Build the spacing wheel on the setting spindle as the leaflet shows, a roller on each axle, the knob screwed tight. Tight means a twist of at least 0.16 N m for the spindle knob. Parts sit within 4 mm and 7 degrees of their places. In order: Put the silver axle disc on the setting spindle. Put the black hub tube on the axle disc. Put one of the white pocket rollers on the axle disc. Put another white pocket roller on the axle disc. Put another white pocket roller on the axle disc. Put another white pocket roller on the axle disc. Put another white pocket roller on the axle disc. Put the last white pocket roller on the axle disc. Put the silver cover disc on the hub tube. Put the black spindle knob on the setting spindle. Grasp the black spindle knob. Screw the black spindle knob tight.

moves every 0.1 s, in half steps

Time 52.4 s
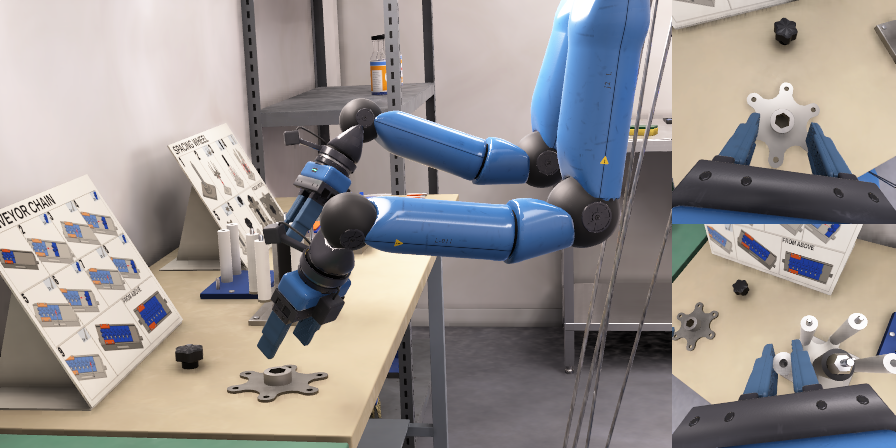C512 R474597690443578472456500590022e584571711 L473617614457581540568500573060e577573605

R502538501
R502518501
hold
R500500500
hold
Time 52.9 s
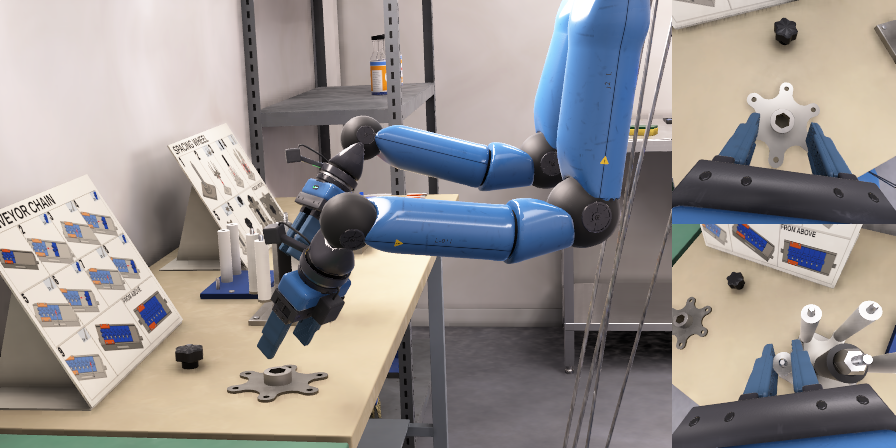C512 R474602690443578472456500590022e586571711 L473617614457581540568500573060e577573605

R500500500500500500514
hold
hold
hold
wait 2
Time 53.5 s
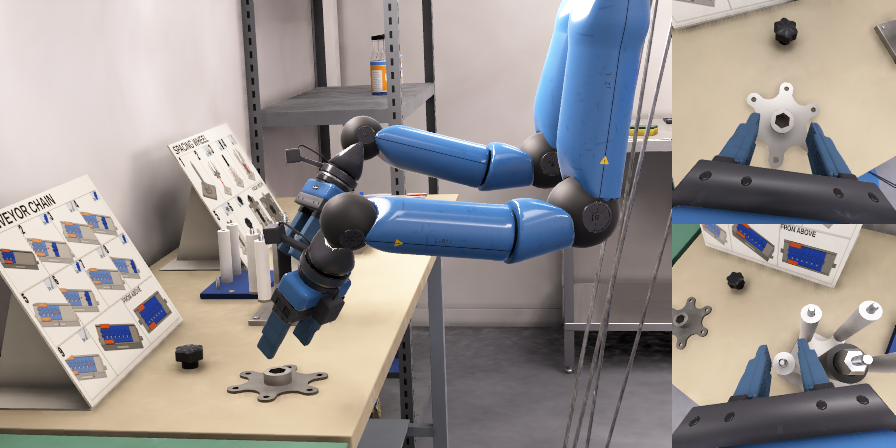C512 R474602690443578472456500590036e586571711 L473617614457581540568500573060e577573605

R502496501
R506478502
R509458504
R515434506
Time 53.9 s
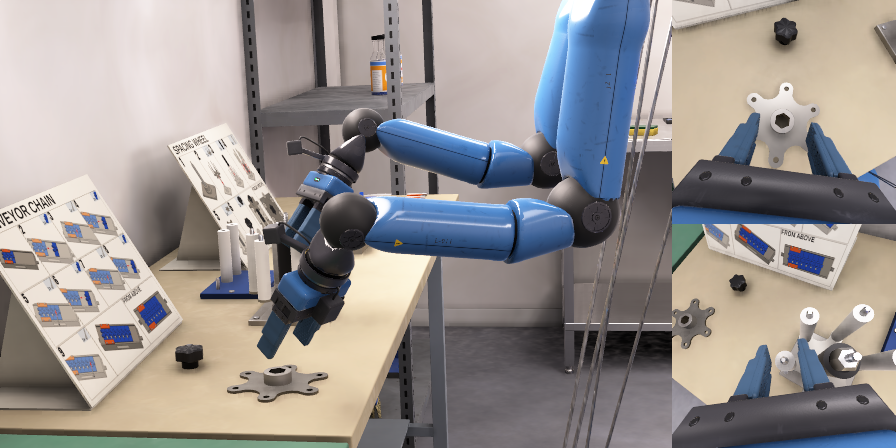C512 R475598690443578472456500590036e586571711 L473617614457581540568500573060e577573605

R514418513500502500500
R497428536500508500500
R476450559500516500504
R462474577500518500500
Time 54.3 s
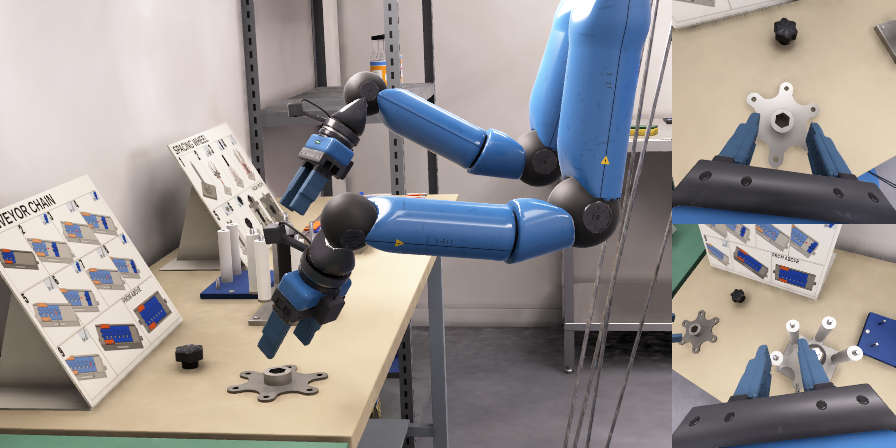C512 R474583698441577476462500593036e582570712 L473617614457581540568500573060e577573605

R455494587500518500500
R453504593500520500500
R453508593500520500500
R456514592500518500500
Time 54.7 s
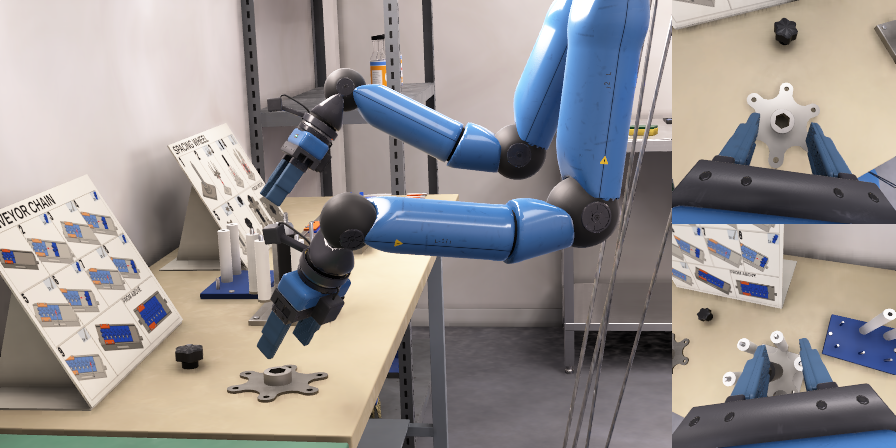C512 R464583718439578484476500597040e574567717 L473617614457581540568500573060e577573605

R456518590502518501500
R457524588502518501500
R456530590500520500500
R457534588500520500500
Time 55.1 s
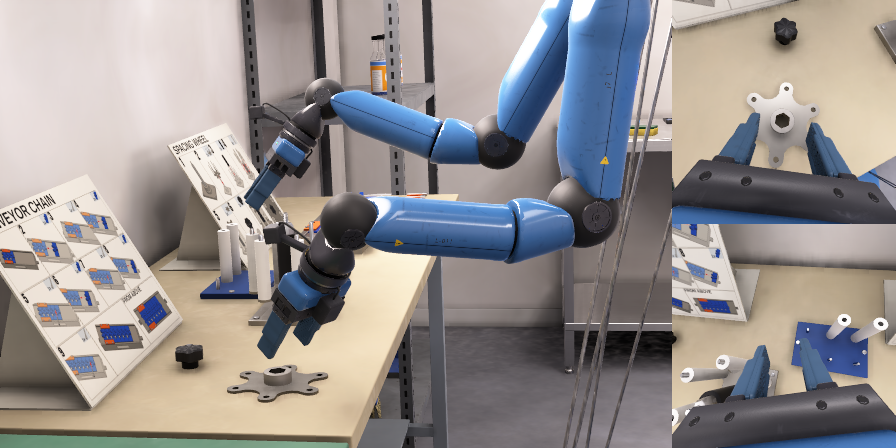C512 R454589738437578493490501599040e566563723 L473617614457581540568500573060e577573605

R458536586502518501500
R460536581502518501500
R465534574502516501500
R473526556502512501500
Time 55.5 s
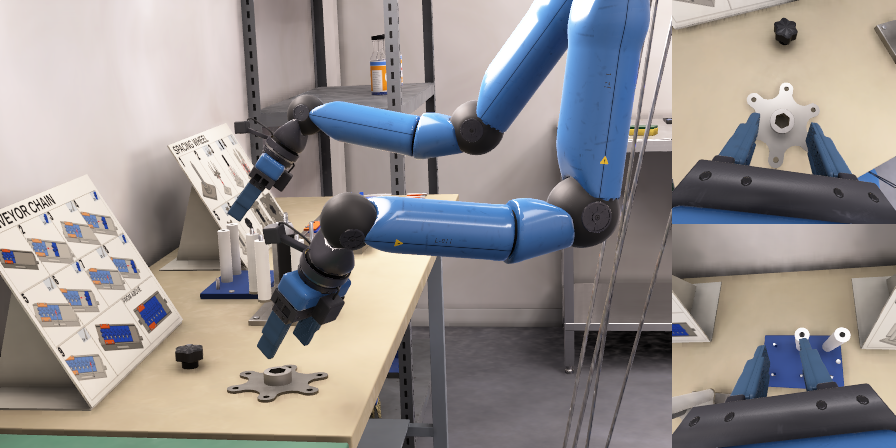C512 R445597756437578501502500600040e558556730 L473617614457581540568500573060e577573605

R482516536500508500500
R491506516500504500500
R498502504
hold
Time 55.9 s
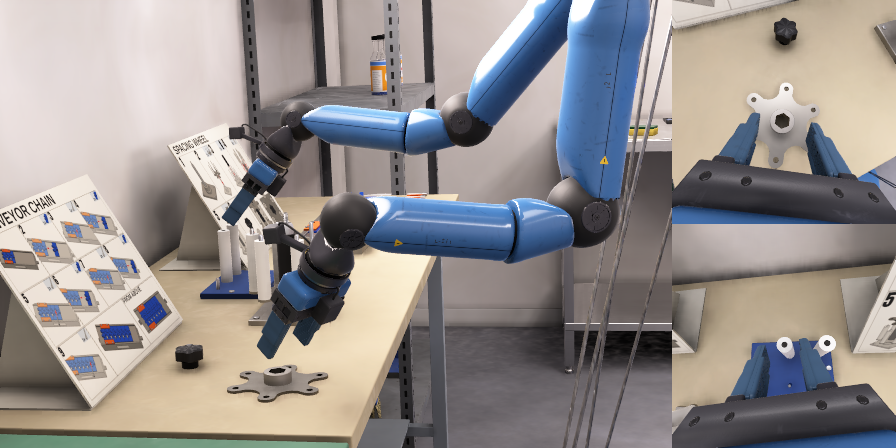C512 R443599761437578504506500600040e555554732 L473618614457581540568500573060e577573605

hold
R493512501
R484526502
R476536500
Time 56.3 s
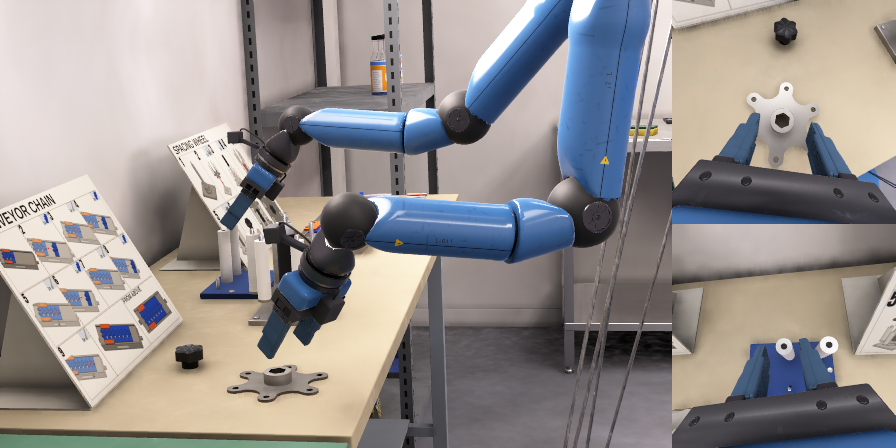C512 R441602761437578504506500600040e553552732 L473617614457581540568500573060e577573605

R473542501
R478536501
R485524500500502500500
R491510500
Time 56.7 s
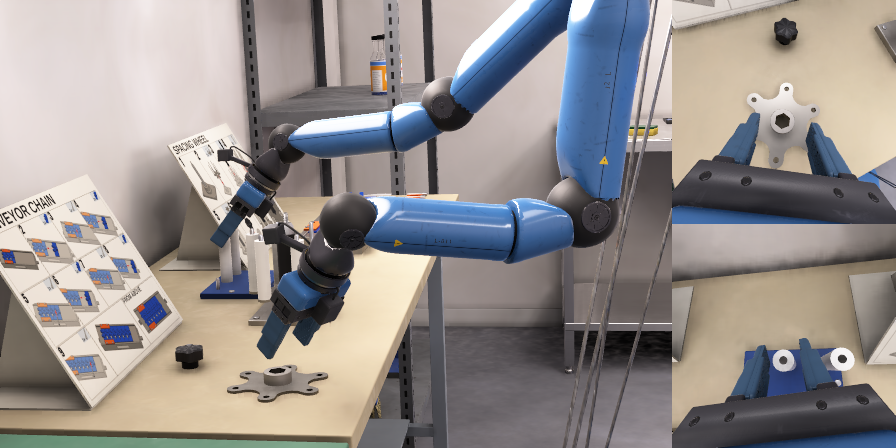C512 R436610762437578504507500600040e547546734 L473618614457581540568500573060e577573605

hold
R502500501
R502500501500500500470
hold
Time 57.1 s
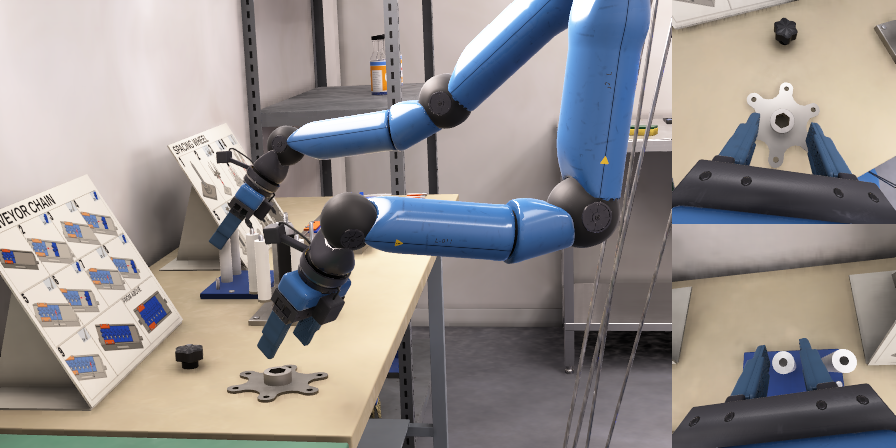C512 R436610762437578504507500600040e546545734 L473617614457581540568500573060e577573605

hold
hold
hold
hold
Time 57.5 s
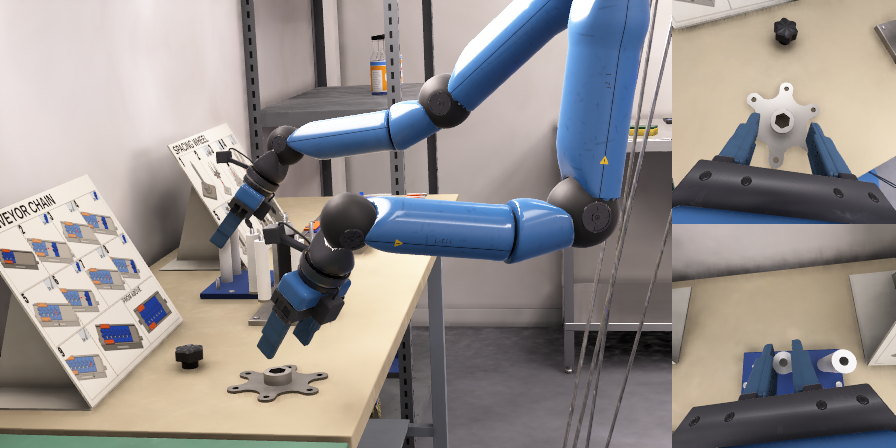C512 R436610762437578504507500600022e546545734 L473617614457581540568500573060e577573605

R501496498
R501476498
R503454497
R516434487500496500500
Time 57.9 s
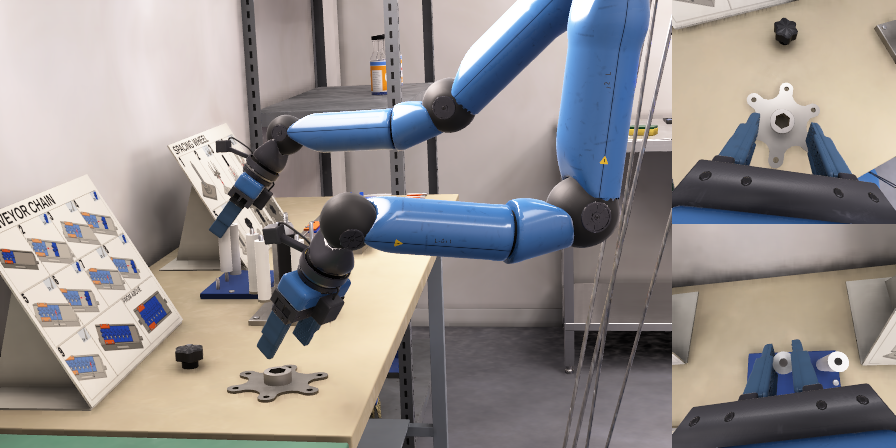C512 R436603761437578504507500600022e548547733 L473618614457581540568500573060e577573605

R535424476500494500500
R554430460500490500500
R569442447500486500500
R576450441500486500500
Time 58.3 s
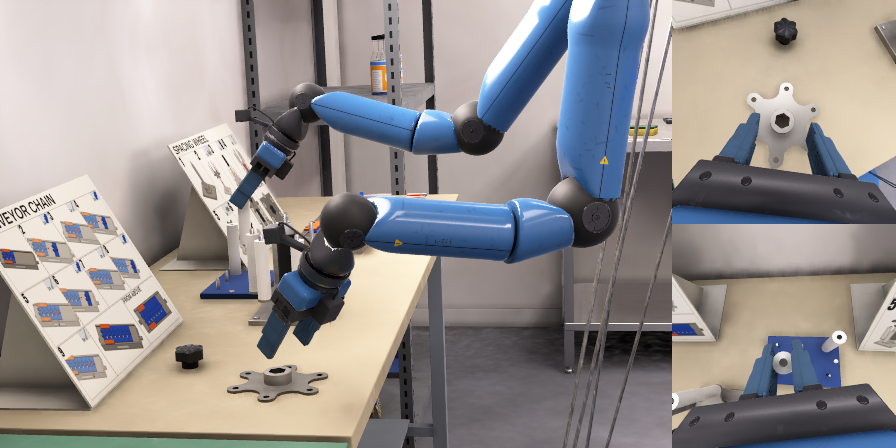C512 R449589752437578500499499600022e559557729 L473617614457581540568500573060e577573605

R576452441500486500500
R575454439500486500500
R572456435498486499500
R570460430498484499500
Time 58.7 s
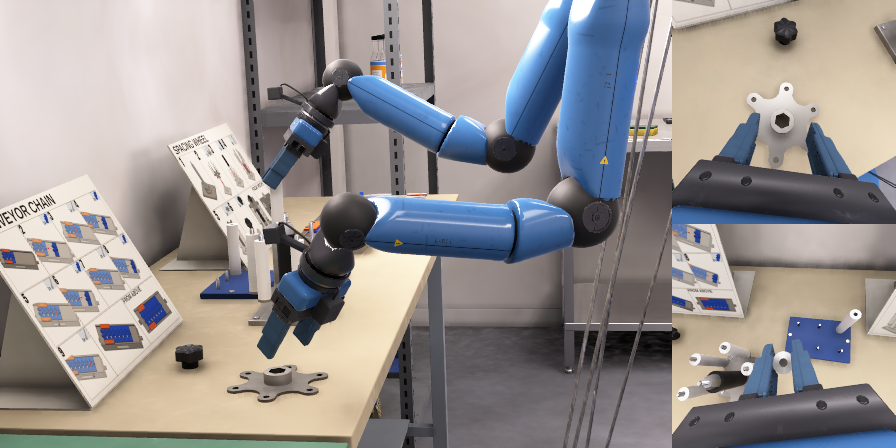C512 R465578738437577493489500599022e571565723 L473617614457581540568500573060e577573605

R566464424500484500500
R559472421500484500500
R550480421499486497500
R533490434499490497500
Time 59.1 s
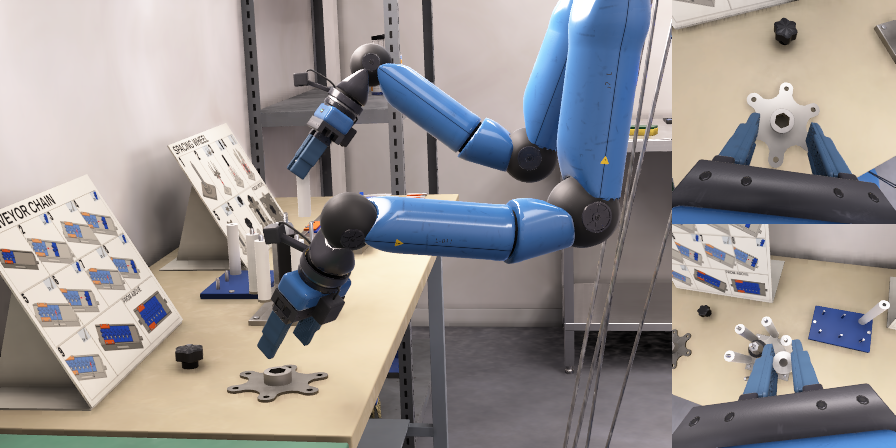C512 R478573722438578487478499598022e580569718 L473617614457581540568500573060e577573605

R518496453498492499500
R509500475
hold
hold
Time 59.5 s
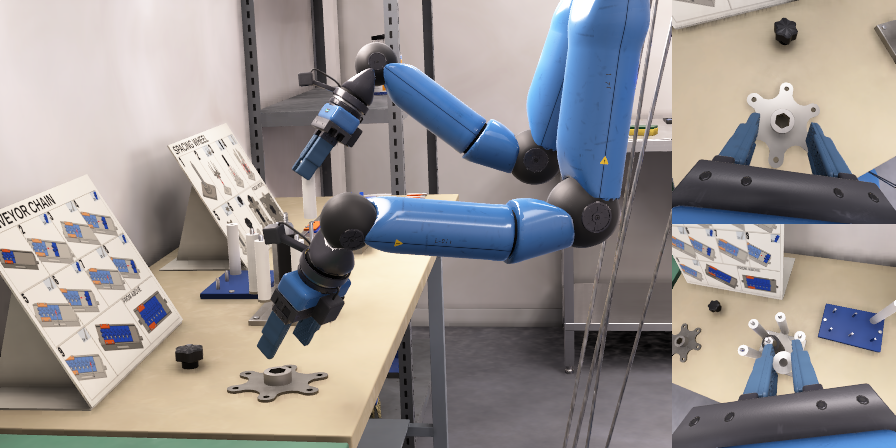C512 R479573717439578485476500597022e582570716 L473617614457581540568500573060e577573605

hold
R501508498
R501520498
R501534498
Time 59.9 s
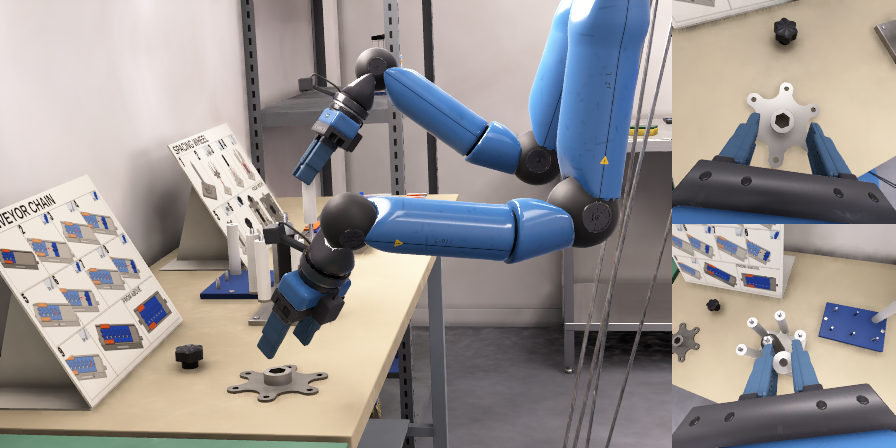C512 R479576717439578485476500597022e583570716 L473617614457581540568500573060e577573605

R500546500
R500562500
R501576498
R501580498
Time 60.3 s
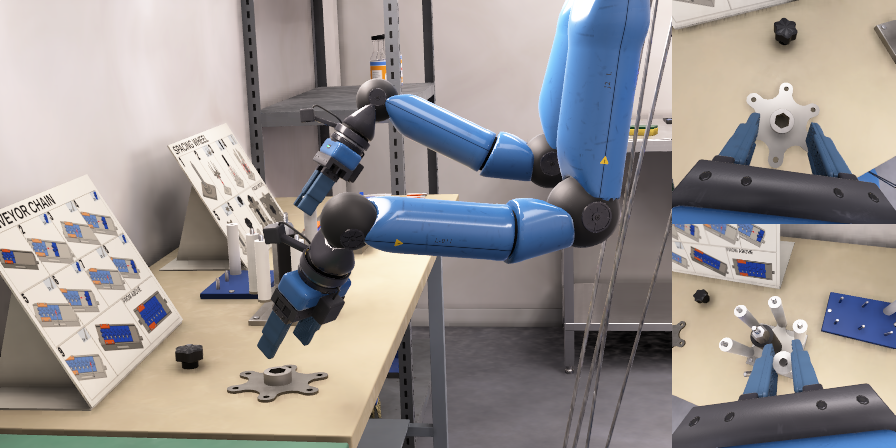C512 R479591717439578485476500597022e589572715 L473617614457581540568500573060e577573605

R501574498
R501558498
R501540498
R501518498
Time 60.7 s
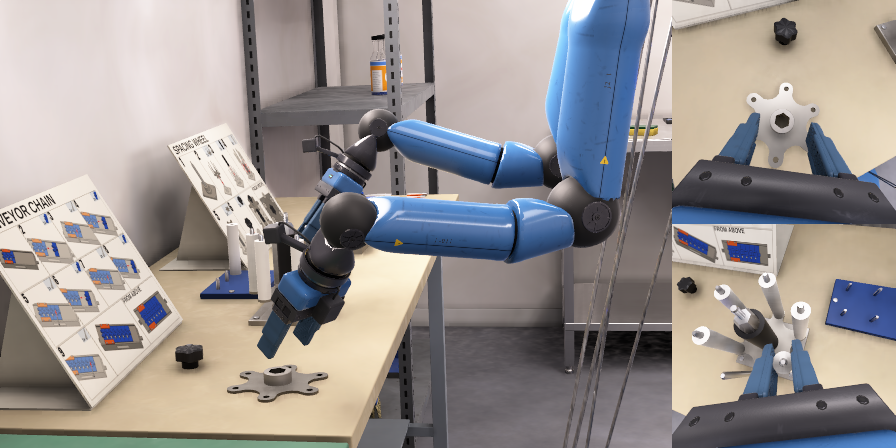C512 R479602717439578485476500597022e593572715 L473617614457581540568500573060e577573605

R500504500
hold
hold
R501500498500500500514
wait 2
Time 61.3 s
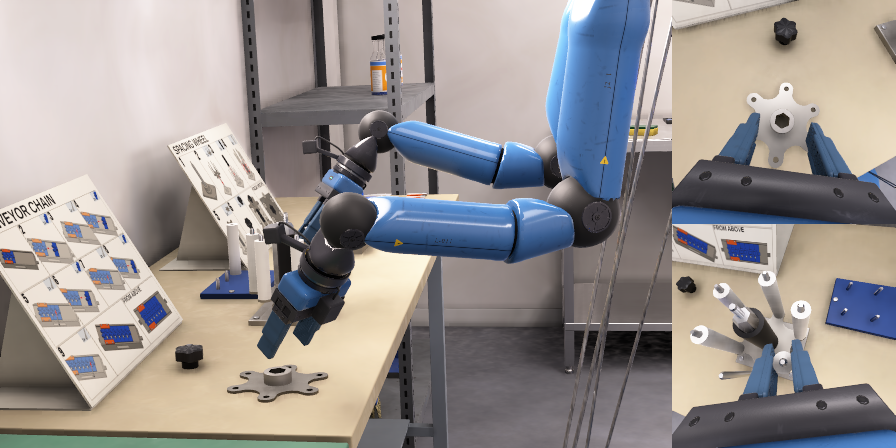C512 R479602717439578485476500597025e593572715 L473617614457581540568500573060e577573605

hold
hold
hold
R504486502
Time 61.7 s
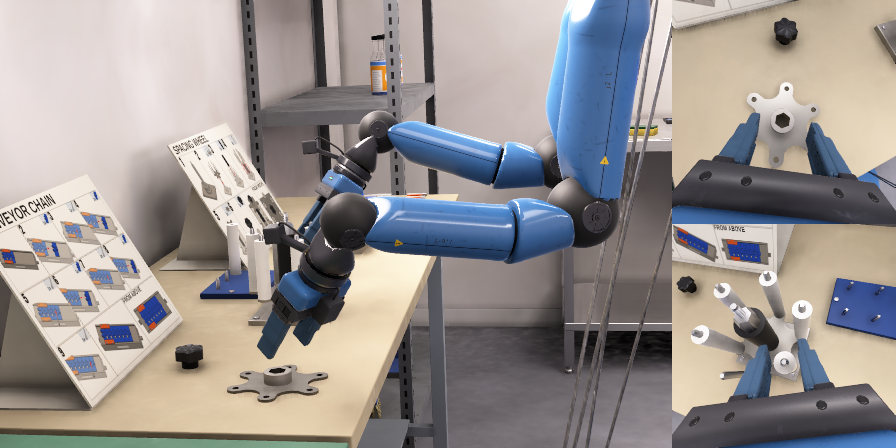C512 R479602717439578485476500597036e593572715 L473617614457581540568500573060e577573605

R507464503
R508444512500502500500
R505428524500504500500
R489442545500508500504
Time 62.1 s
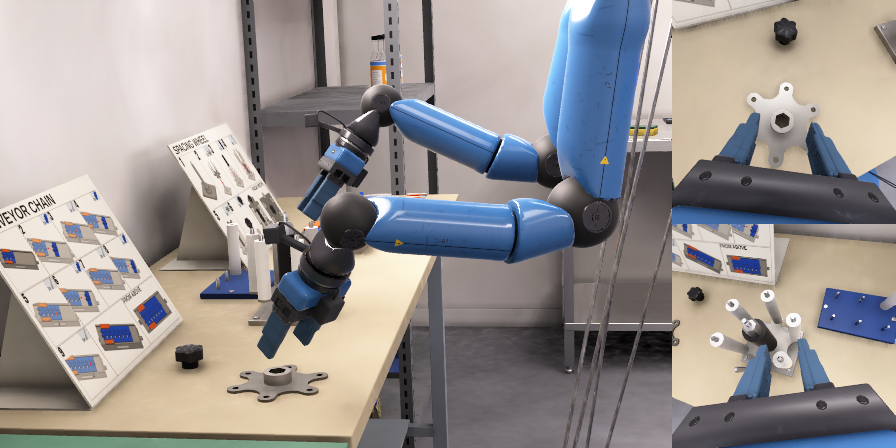C512 R480589721438578486478500598036e591572715 L473617614457581540568500573060e577573605

R462482573500514500500
R444512589500518500500
R439520595500520500500
R440520594500520500500
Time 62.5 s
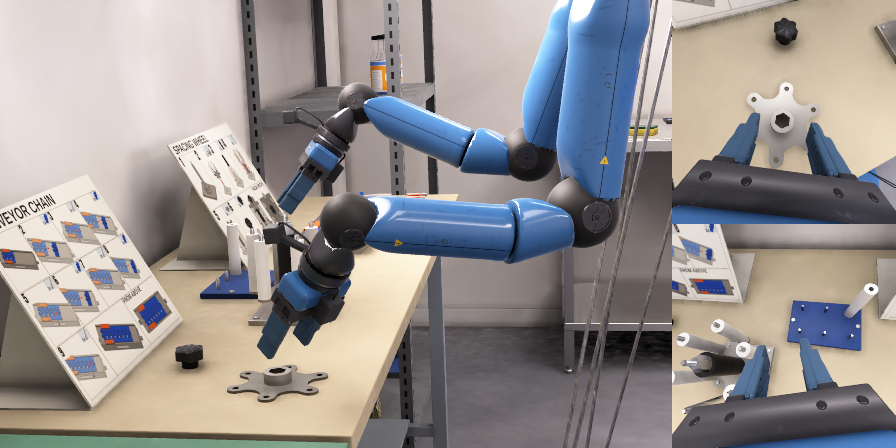C512 R468591740437578494491500600040e580569721 L473618614457581540568500573060e577573605

R440520592502520501500
R442520593502520501500
R441518594502520501500
R443518591502520501500
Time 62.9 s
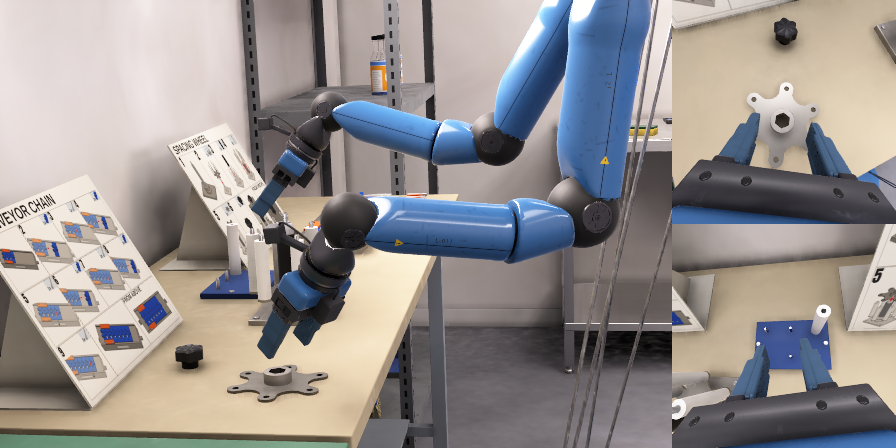C512 R455596760437578504506500600040e567563728 L473617614457581540568500573060e577573605

R445518587500520500500
R454516576500516500500
R467512555502512501500
R482506531502508501500
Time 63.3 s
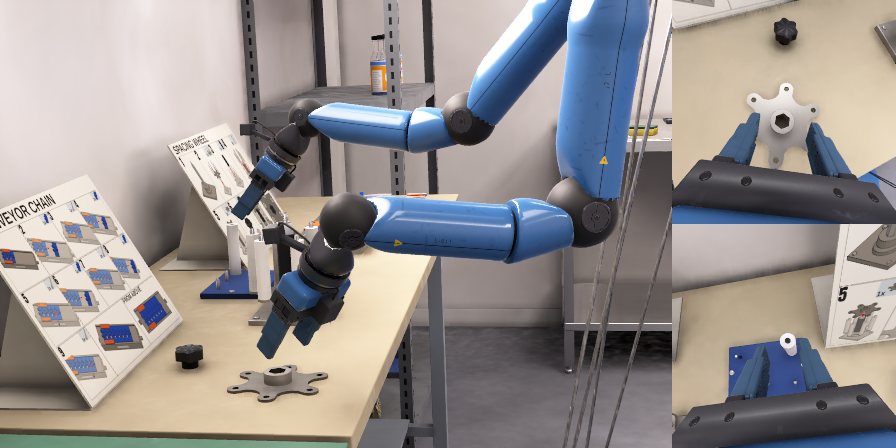C512 R446599775438578510516500599040e556554736 L473618614457581540568500573060e577573605

R493500512
hold
hold
hold
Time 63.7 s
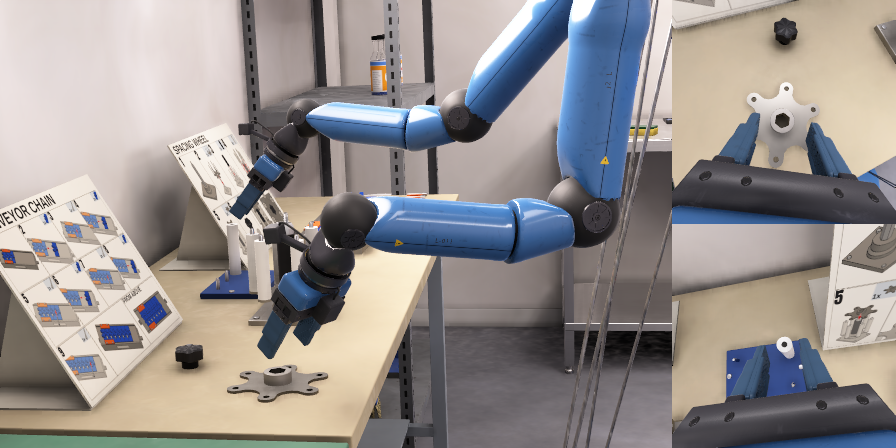C512 R446599775438578511517500598040e555552736 L473617614457581540568500573060e577573605

R493514501
R484528502
R477538503
R474542504
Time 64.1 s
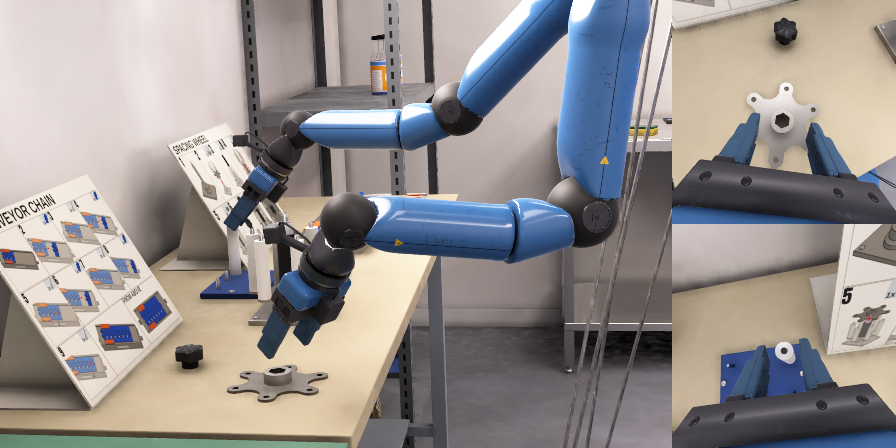C512 R442606776438578511517500598040e552549738 L473617614457581540568500573060e577573605

R477536503
R483524504
R493512501
R500502500
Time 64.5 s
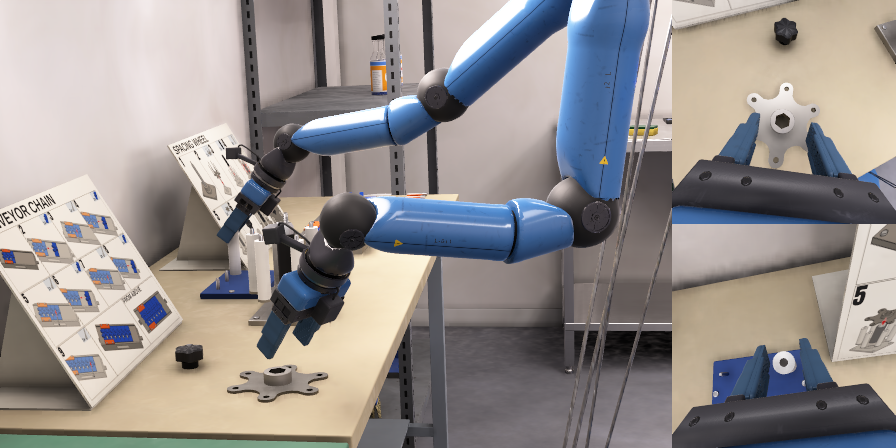C512 R439611777438578511517500598040e546543740 L473618614457581540568500573060e577573605

hold
R502498501500500500470
hold
hold
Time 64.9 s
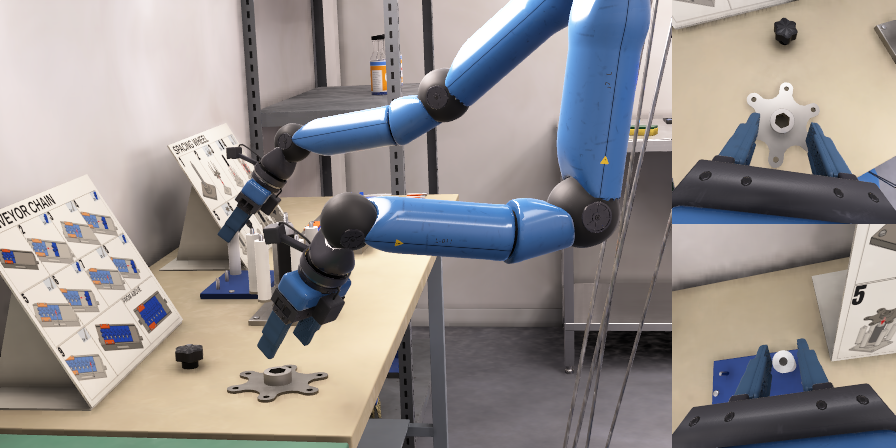C512 R439610777438578511517500599028e546543740 L473617614457581540568500573060e577573605

hold
hold
hold
R500496500
R500478500
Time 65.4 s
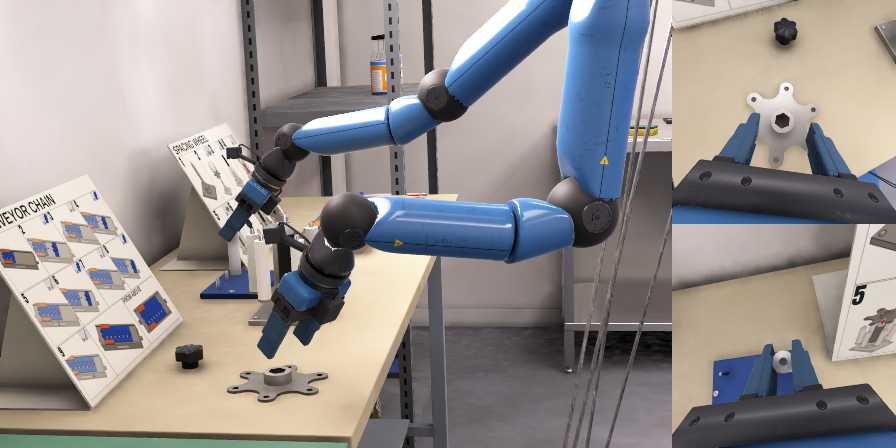C512 R439610777438578511517500599022e546543740 L473617614457581540568500573060e577573605

R502454496
R510430482500496500500
R522418464500492500500
R534422443500488500500
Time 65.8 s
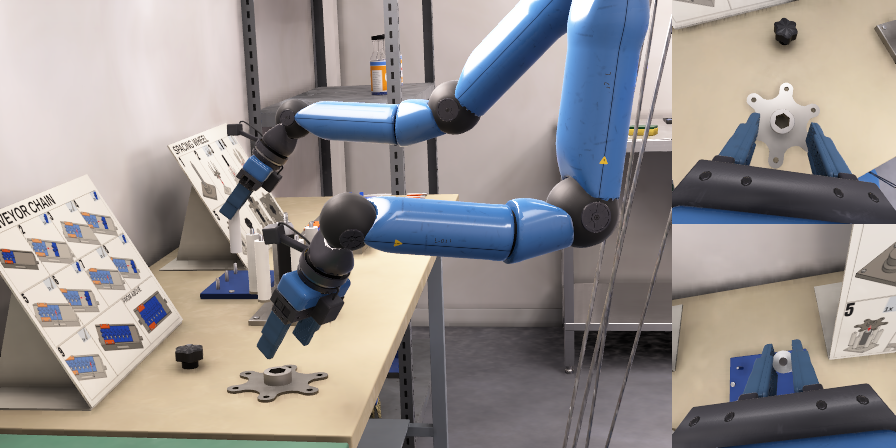C512 R441596773438578509515500599022e552550736 L473618614457581540568500573060e577573605

R543434427500484500500
R545440421500482500500
R546442420498482499500
R547446418498482499500
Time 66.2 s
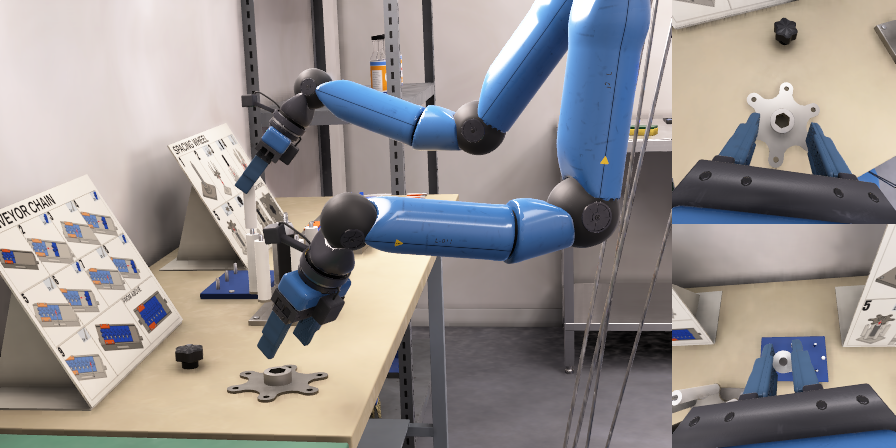C512 R451582756437578502502499600022e561558730 L473617614457581540568500573060e577573605

R549450417500482500500
R551458413500480500500
R553466409498480499500
R554476406498480499500
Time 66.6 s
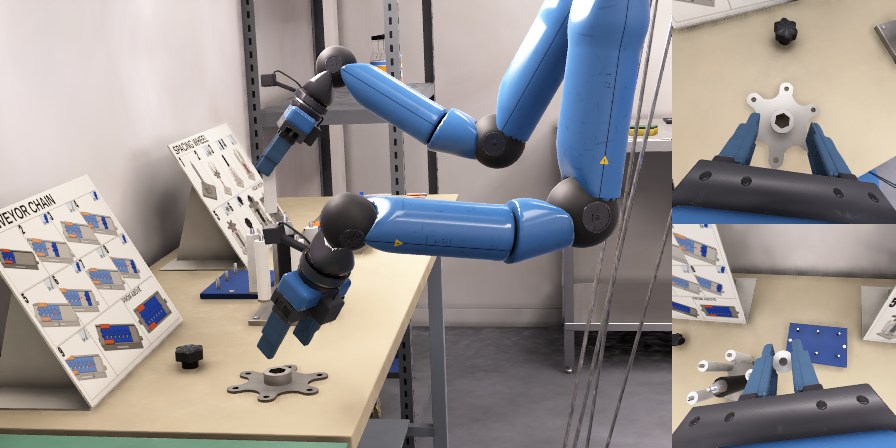C512 R462573738437577493489499599022e568564723 L473617614457581540568500573060e577573605

R557486405500480500500
R557496405500482500500
R557504405499482497500
R555508408499482497500
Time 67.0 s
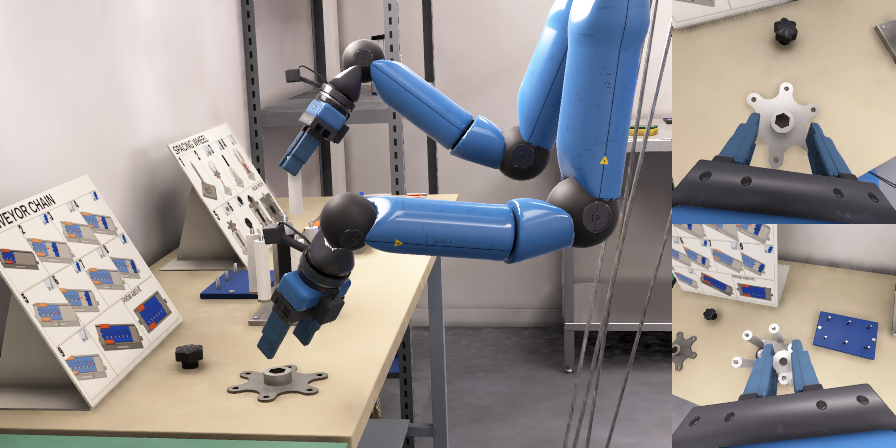C512 R475571717439578485475499597022e578568717 L473617614457581540568500573060e577573605

R550508415498484499500
R540508434500488500500
R526506455500490500500
R512502477
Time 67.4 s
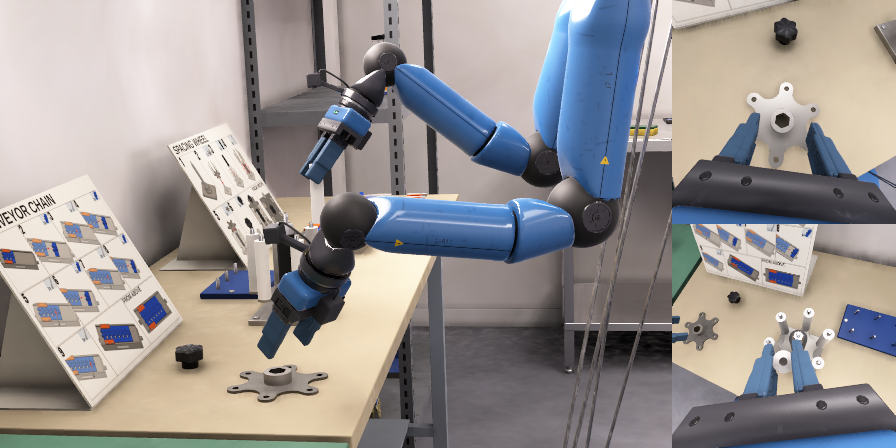C512 R484573703441578479466499594022e585571713 L473617614457581540568500573060e577573605

hold
hold
hold
R502510501
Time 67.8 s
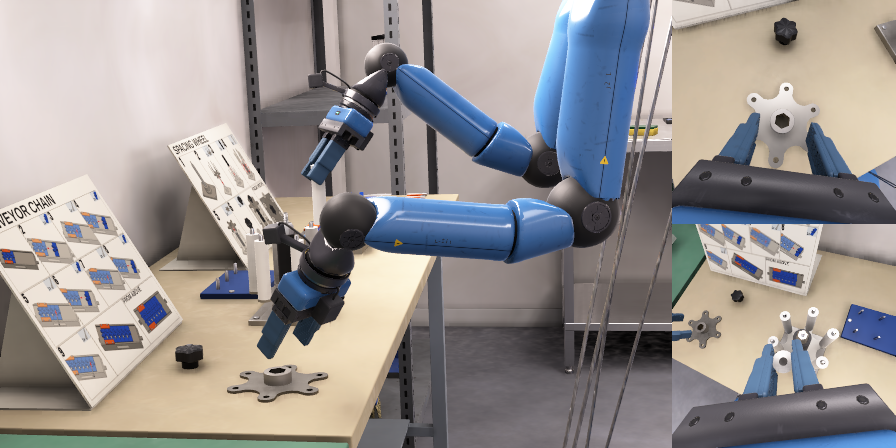C512 R484573702441578479466500594022e586571713 L473618614457581540568500573060e577573605

R503520499
R501532498
R500544500
R500564500
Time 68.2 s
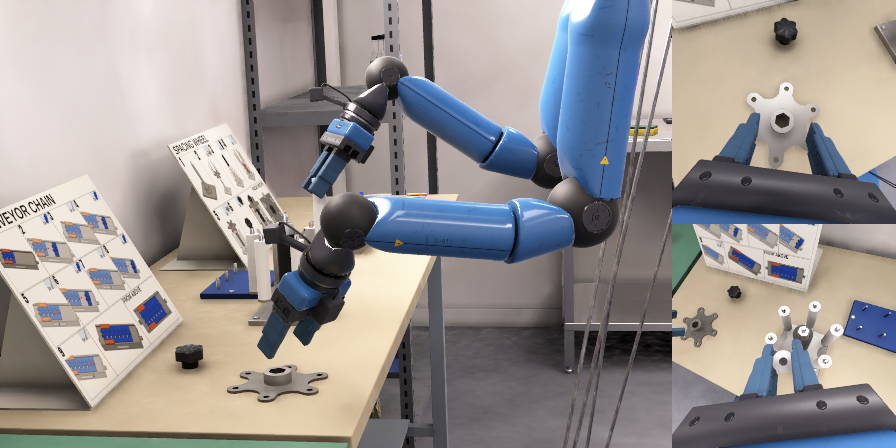C512 R484580702441578479465500594022e589572713 L473617614457581540568500573060e577573605

R500576500
R502580501
R502574501
R500558500
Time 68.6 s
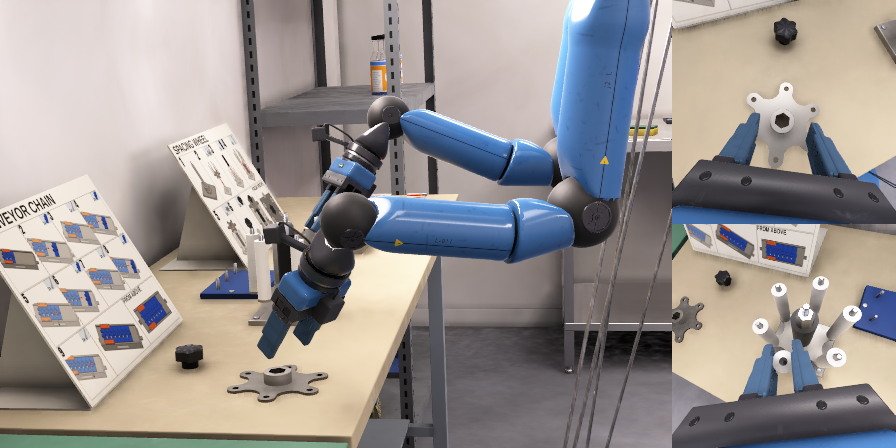C512 R484597702441578478465500594022e596573713 L473617614457581540568500573060e577573605

R500538500
R502518501
hold
R500500500
hold
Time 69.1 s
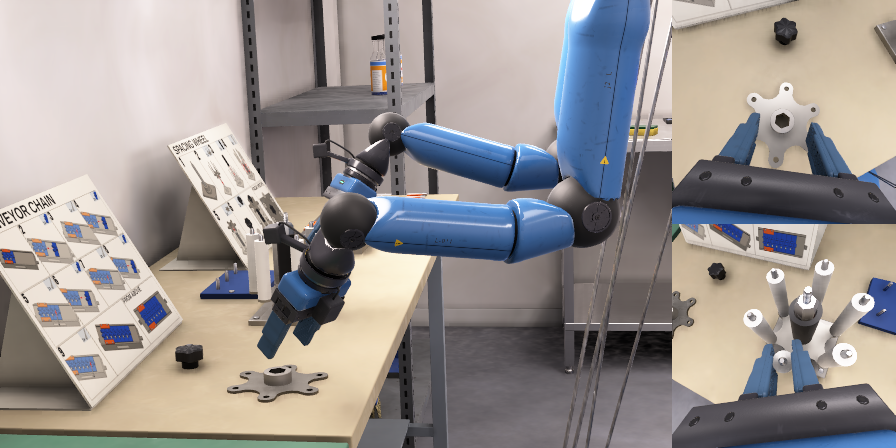C512 R484602702441578479466500594022e597573713 L473617614457581540568500573060e577573605

R500500500500500500514 L499502502
L496514505
L489526510
L483538514
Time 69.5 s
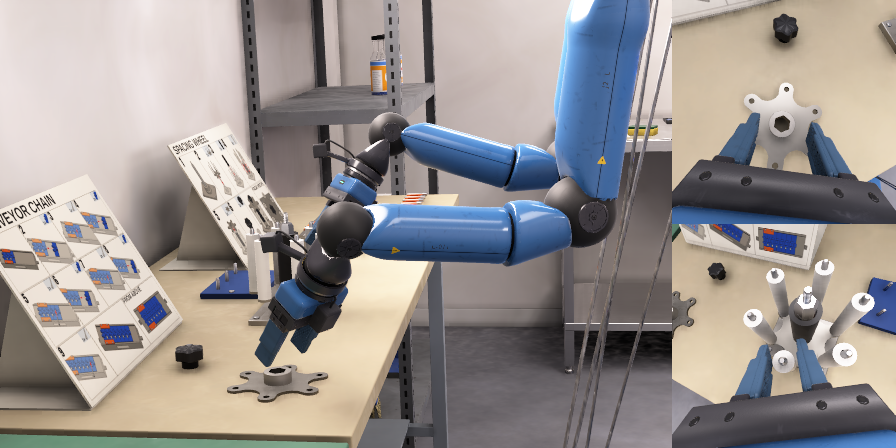C512 R484602702441578479466500594036e597573713 L471622616457581540568500573060e576573605

L480542515499498502500
L485536515
L491526511
L496512505
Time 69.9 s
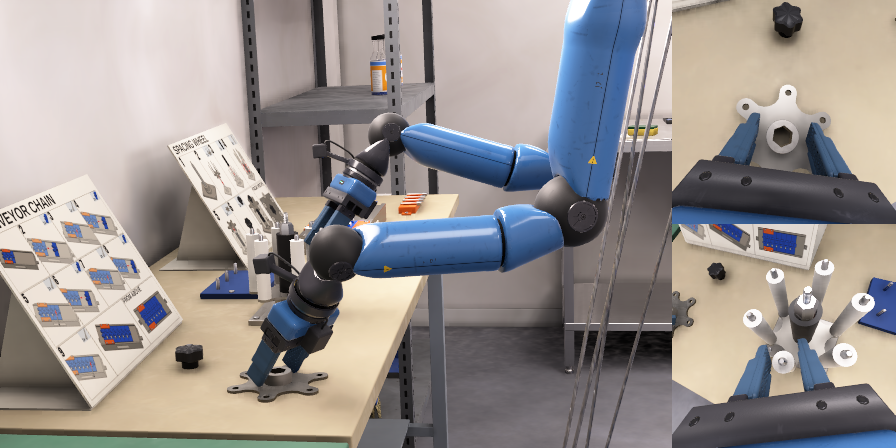C512 R484602702441578479466500594036e597573713 L468629619456581539567500574060e573573605

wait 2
L500500500500500500466
hold
L500500500
hold
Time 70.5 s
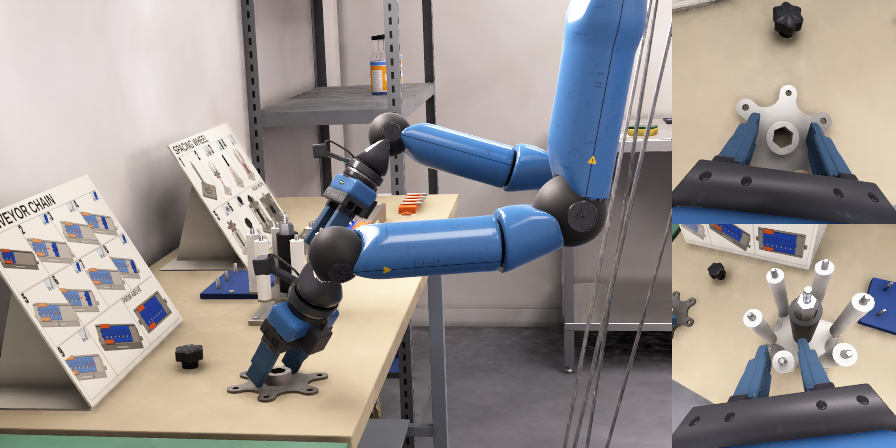C512 R484602702441578479466500594036e597573713 L468629619456581539567500574060e573573605

hold
hold
hold
hold
R500496500
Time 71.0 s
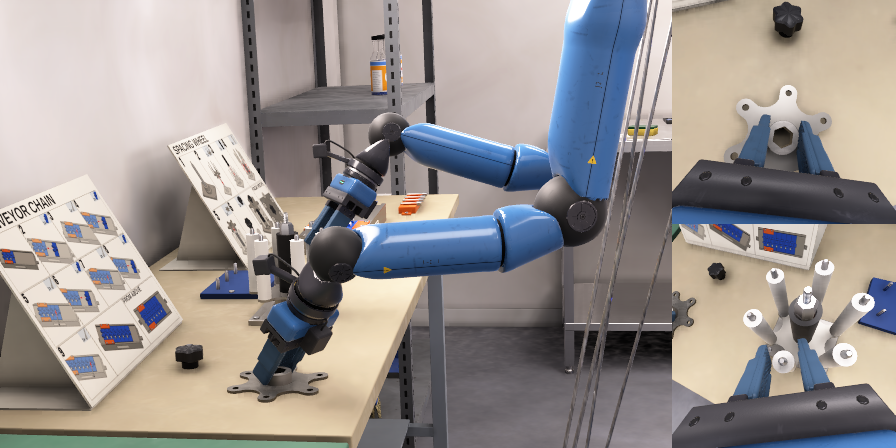C512 R484602702441578479466500594036e597573713 L468629619456581539567500574036e573573605

R506480501
R512458503
R520434509
R531422518
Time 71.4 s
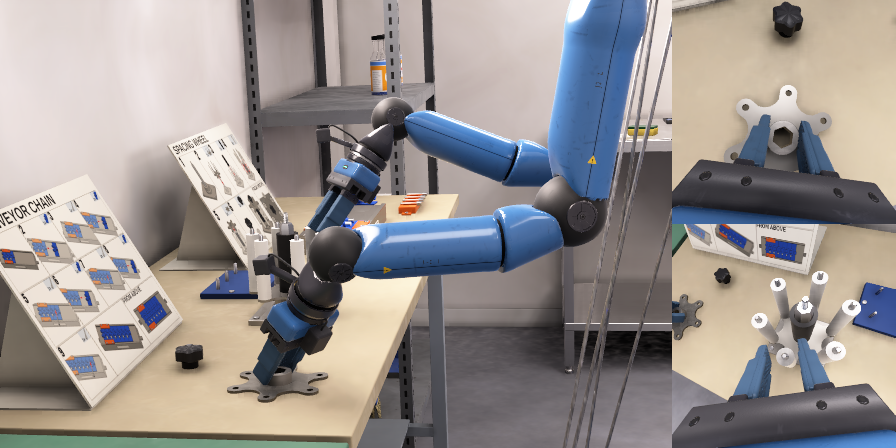C512 R487594703441578479466500594036e598573713 L468629619456581539567500574036e573573605

R552442536
R572470551
R582486557
R583490560
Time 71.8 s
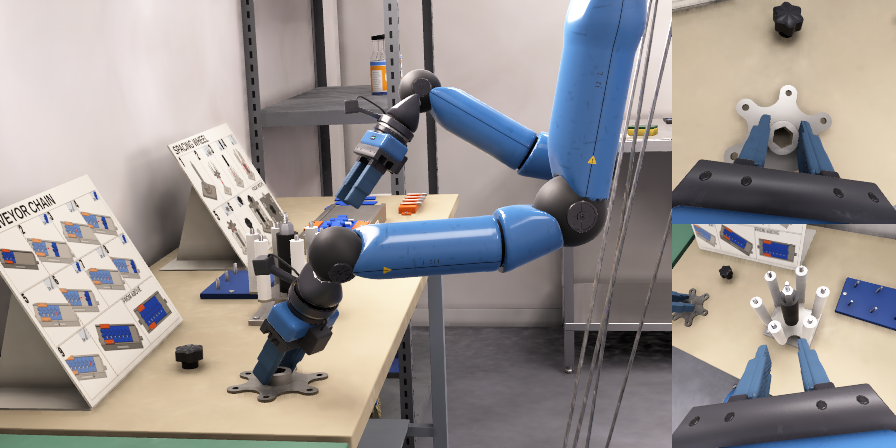C512 R501585713441578479466500594036e607574713 L468629619456581539567500574036e573573605

R579490559
R573492553 L500496500
R555496539 L499478502
R536496527 L500456509500502500500
